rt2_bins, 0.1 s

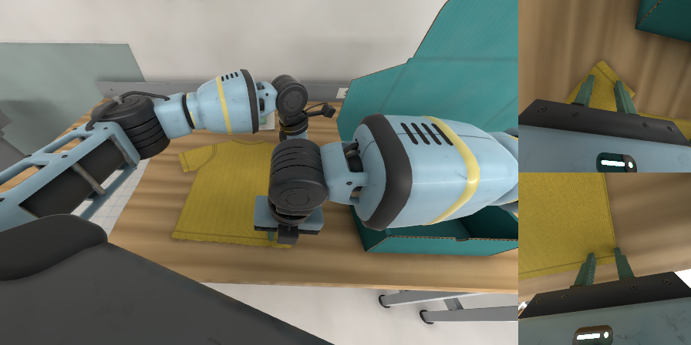R 370 30 19, 1 0 -100, 27 -96 0, 34. L 609 27 18, 8 -34 -94, -96 -27 1, 37. Base. Head 20 50. Camera 217 26 402, 61 22 -77, 34 -94 0

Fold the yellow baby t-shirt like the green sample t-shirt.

0 128 128 127 128 128 128 177 128 128 128 128 128 128 169 128 128 128 128 128
